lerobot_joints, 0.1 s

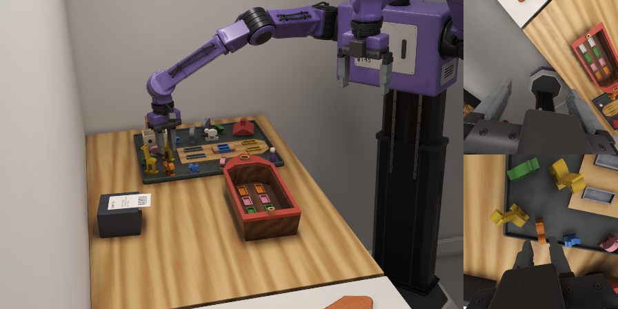R joints 102 9 -41 56 64 -70 81, 573 -509 921, 0 0 -100, -95 30 0, 29. L joints 146 0 13 64 23 -100 42, 585 175 1246, 0 0 -100, 0 -100 0, 94. Torso joints 828. Base. Camera 1914 874 1739, -70 -59 -41, -62 78 -4
{"right_j1.pos": 102.5, "right_j2.pos": 8.7, "right_j3.pos": -40.7, "right_j4.pos": 55.9, "right_j5.pos": 64.2, "right_j6.pos": -69.6, "right_j7.pos": 80.7, "right_grip.pos": 31, "left_j1.pos": 145.9, "left_j2.pos": 0.1, "left_j3.pos": 13.1, "left_j4.pos": 63.8, "left_j5.pos": 23.2, "left_j6.pos": -99.7, "left_j7.pos": 42.4, "left_grip.pos": 100, "t1.pos": 827.7, "forward.pos": 0.0, "left.pos": 0.0, "turn_left.pos": 0.0}

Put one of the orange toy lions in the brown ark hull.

{"right_j1.pos": 96.9, "right_j2.pos": 10.3, "right_j3.pos": -38.9, "right_j4.pos": 51.6, "right_j5.pos": 64.2, "right_j6.pos": -66.8, "right_j7.pos": 80.6, "right_grip.pos": 31, "left_j1.pos": 146.0, "left_j2.pos": 0.1, "left_j3.pos": 13.1, "left_j4.pos": 63.9, "left_j5.pos": 23.2, "left_j6.pos": -99.6, "left_j7.pos": 42.4, "left_grip.pos": 100, "t1.pos": 827.7, "forward.pos": 0.0, "left.pos": 0.0, "turn_left.pos": 0.0}
